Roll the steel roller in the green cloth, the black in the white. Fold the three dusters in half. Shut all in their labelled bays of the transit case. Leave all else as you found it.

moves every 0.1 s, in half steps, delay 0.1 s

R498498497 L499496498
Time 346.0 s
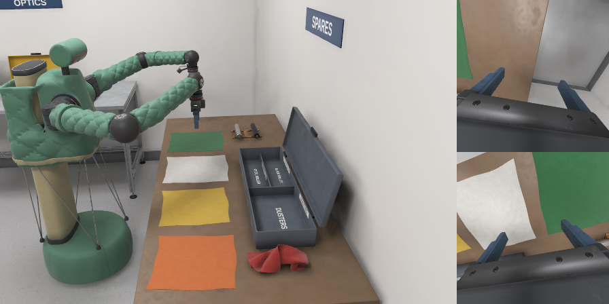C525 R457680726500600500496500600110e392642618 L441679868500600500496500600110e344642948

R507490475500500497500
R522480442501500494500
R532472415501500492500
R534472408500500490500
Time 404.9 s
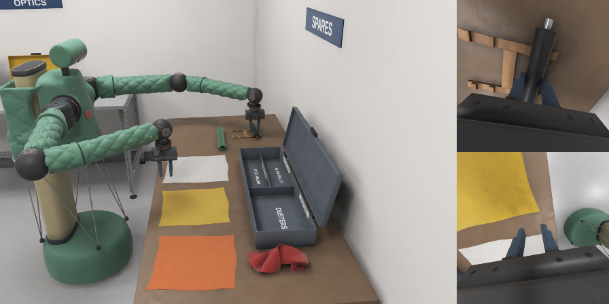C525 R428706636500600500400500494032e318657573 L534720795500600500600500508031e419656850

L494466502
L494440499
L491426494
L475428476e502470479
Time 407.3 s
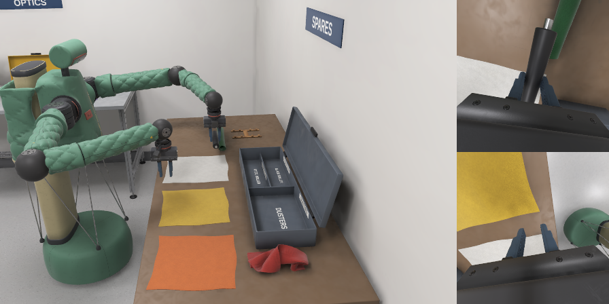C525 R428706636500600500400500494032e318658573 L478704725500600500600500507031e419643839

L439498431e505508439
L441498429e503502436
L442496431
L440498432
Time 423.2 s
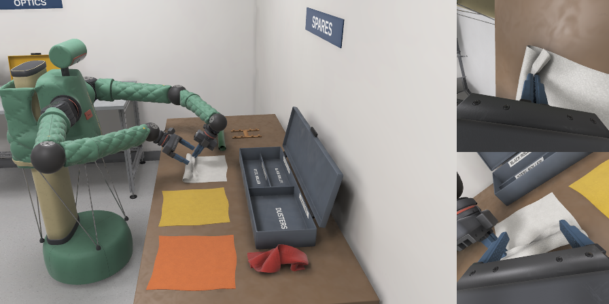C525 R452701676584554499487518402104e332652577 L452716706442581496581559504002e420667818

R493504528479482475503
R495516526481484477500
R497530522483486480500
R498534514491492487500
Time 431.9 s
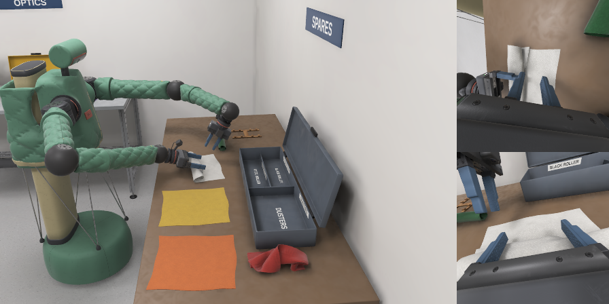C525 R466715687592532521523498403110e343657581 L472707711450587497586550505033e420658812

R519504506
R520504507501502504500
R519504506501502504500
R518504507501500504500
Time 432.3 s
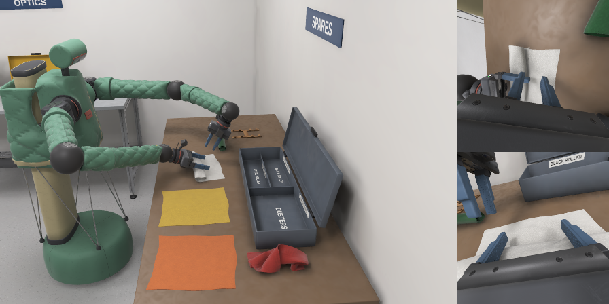C525 R471716688591535521523499403110e347655583 L472707711450587497586550505033e420658812

R518504507
R516504505500500503500
R515504504500500503500
R514504505500500503500
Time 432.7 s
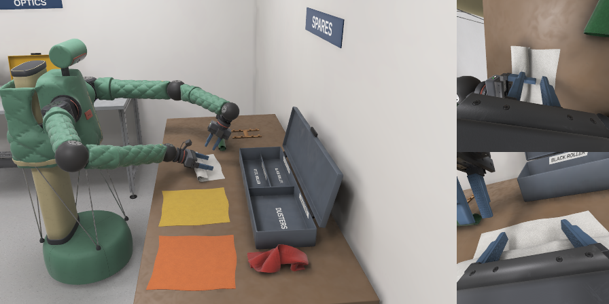C525 R475718689590538521523500403110e351654585 L472707711450587497586550505033e420658812

hold
R502500503
hold
R498498501
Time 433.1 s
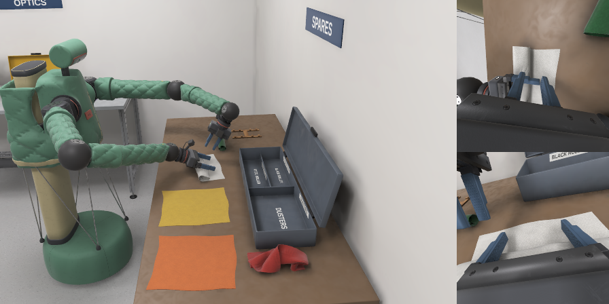C525 R477718689590539521523500403110e352654585 L472707711450587497586550505033e420658812

hold
R498496501 L498496507499500498505
R498490501e509504506 L496496515497498492500e502498509
R494480502e504496502 L494492529495496486519e501492542
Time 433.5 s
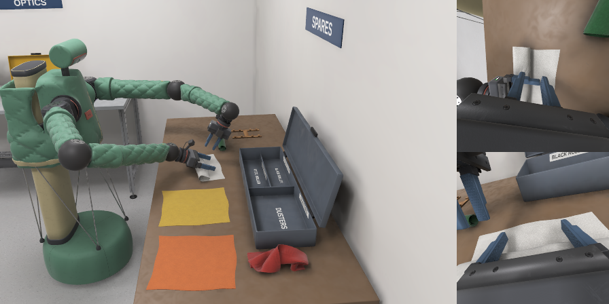C525 R477718689590539521523500403110e353654585 L472707711451587497587549505033e420658813

R484472502501500494500e493498498 L490486547492494479500e506488575
R471468501502500489500 L487486559488494474515
R459468498502500486500 L486484565485494469500
R453472497503500483500 L481490566482494469514
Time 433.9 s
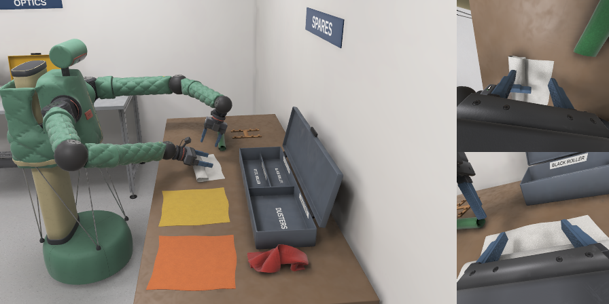C525 R473713689591535521523500403110e349653584 L470705721466593489594535506067e421654831

R456480498506500481500 L480496564480494473500e484510616
R460490497504500482500e484520495 L480504567477494475515e478520618
R469498498503500488500e482520493 L477506567475496476500e472530620
R480502500502500493500e493516498 L476508562475496479511e469534607
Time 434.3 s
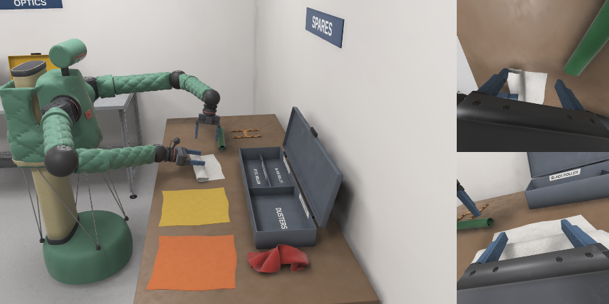C525 R464710688595522522523500403110e340658580 L466705736489595472599514506096e415656865

R487512499500500497500 L477508557477498479500
R498510501 L482502546481498484503
R510508503500500503500 L487500529487498489500
R519504506 L493500518492500493500
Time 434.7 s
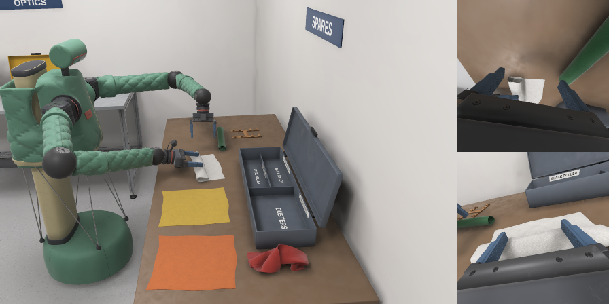C525 R463712688595521522523500403110e340660580 L462706745501591459600502507110e409661883

R524504505498500504500
R525504507498500507500
R525506507499500508500
R528506507498500507500
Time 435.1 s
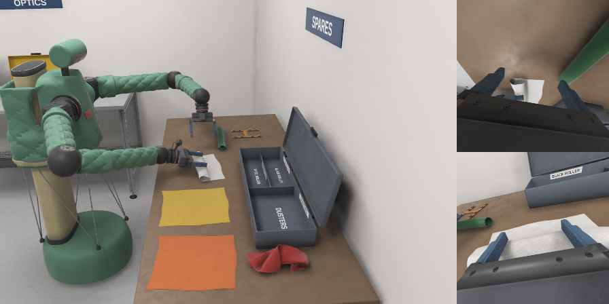C525 R468713689594524522523500403110e344659581 L462707746502591458600501507110e408661884

R526506508498500507500
R528506507499500508500
R528506507
R529508509499500506500
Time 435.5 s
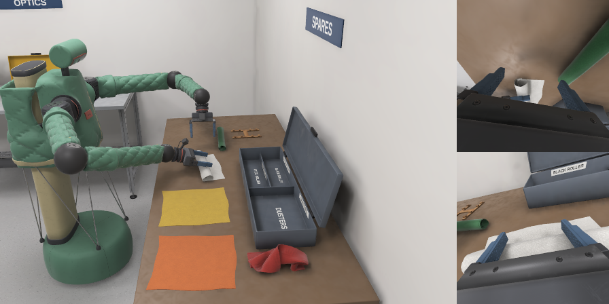C525 R474714691593528522523500403110e349657584 L462707746502591458600501506110e408661884

R528508507499502508500
R526508508e541486522
R525508507499500506500e535488521
R523508508499500506500
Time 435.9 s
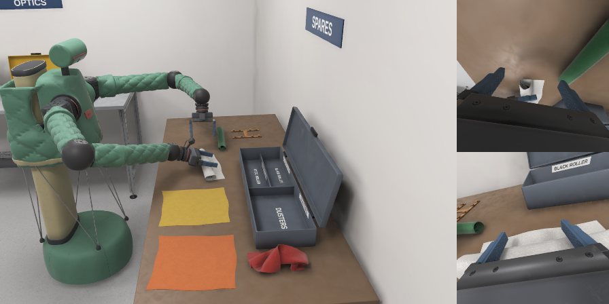C525 R480715692592532521522500403110e355655587 L462707746502591458600501506110e408661884

R523508508499500506500
R522506506499500506500
R520506507499500506500
R515504507
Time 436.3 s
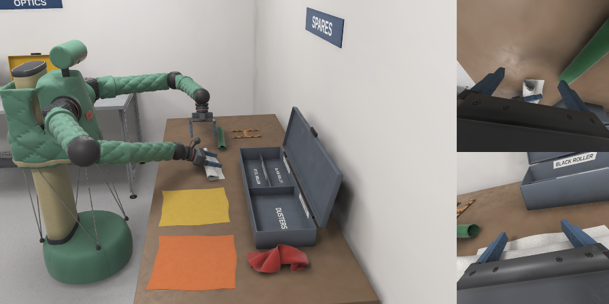C525 R485717693591536521523499403110e360653589 L462707746502591458600501506110e408662884

R508502504
R501500502501500502500
hold
hold
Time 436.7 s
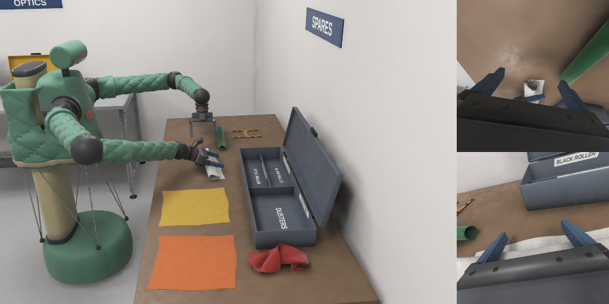C525 R487717694590538521523500403110e362652591 L462707746502591458600501506110e408662884

hold
R497492502
R494484502
R487474499502500496500
R478470497501500492500
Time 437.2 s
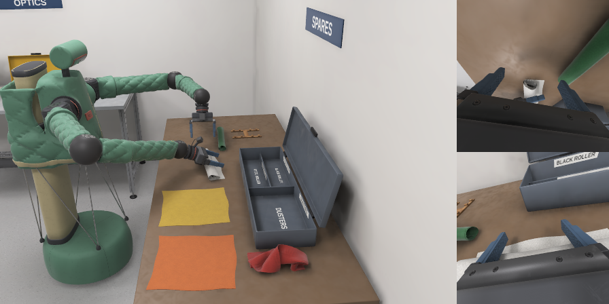C525 R487716694590538521523500403110e361651591 L462707746502591458600501506110e408662884

R469472495502500489500
R464476494504500485500
R462480493504500482500
R462486493504500482500
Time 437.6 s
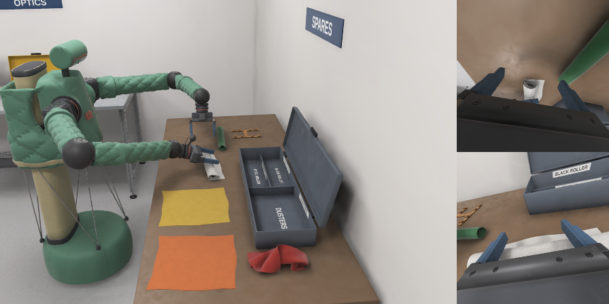C525 R480711692593529522523500403110e355654587 L462707746502591458600501506110e408662884

R466492495503500488500
R473502497502500493500
R484506499
R493512500
